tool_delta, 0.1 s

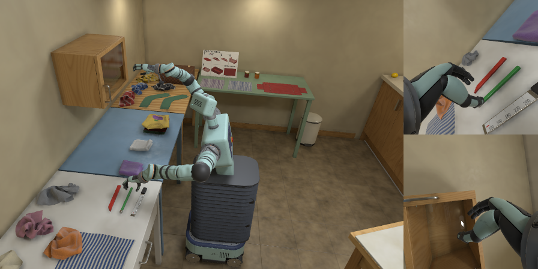R -365 641 1707, -76 48 43, -64 -64 -43, 44, tips 12 11 104, 18 68 105, 4 68 105. L -330 1106 1162, -21 98 3, 97 21 -14, 42, tips 13 -12 105, 18 -67 105, 4 -67 105. Base. Camera 1227, 3 54 84, 100 -5 0

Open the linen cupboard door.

R520500513495497487501t500500500i500501500m500499500 L500500500500500500501t500500500i500500500m500499500 B500500500
